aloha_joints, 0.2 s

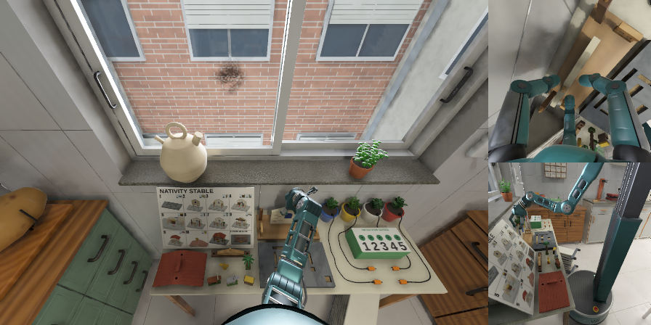R joints 2 23 83 27 -57 148, 621 41 150, 24 11 -97, -87 -41 -26, 36, tips 0 -26 152, 23 13 152, -23 13 152. Torso joints 723. Base. Head 25 43. Camera 105 35 884, 66 31 -68, 42 -91 0
[0.034, 0.394, 1.454, 0.467, -0.995, 2.588, 0.24, 0.000, -0.026, 0.152, 0.023, 0.013, 0.152, -0.023, 0.013, 0.152, 0.723, 0.000, 0.000, 0.000, 0.439, 0.751]

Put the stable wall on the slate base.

[0.034, 0.386, 1.378, 0.495, -0.918, 2.540, 0.24, 0.000, -0.027, 0.152, 0.023, 0.013, 0.152, -0.023, 0.014, 0.153, 0.723, 0.000, 0.000, 0.000, 0.438, 0.751]
